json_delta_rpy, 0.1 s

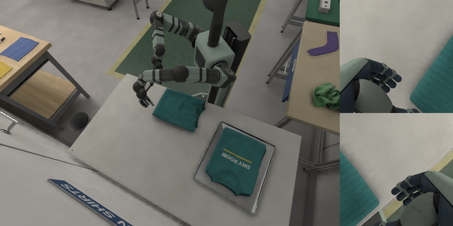R 396 -38 915, -46 38 -80, 61 -51 -60, 48, tips 13 9 104, 18 70 105, 3 70 105, -11 70 102. L 541 112 911, -39 45 -80, -52 61 60, 48, tips 13 -9 105, 18 -70 106, 3 -69 105, -10 -70 102. Base. Camera 523 715 1859, -8 -46 -89, -94 32 -8

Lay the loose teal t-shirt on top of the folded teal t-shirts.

{"right": {"position": {"x": -0.4, "y": 2.7, "z": -10.2}, "rotation": {"roll": -0.5, "pitch": -0.8, "yaw": -0.2}}, "left": {"position": {"x": -1.4, "y": 2.8, "z": -9.8}, "rotation": {"roll": -0.9, "pitch": -0.5, "yaw": 0.2}, "grip": 0.60}}
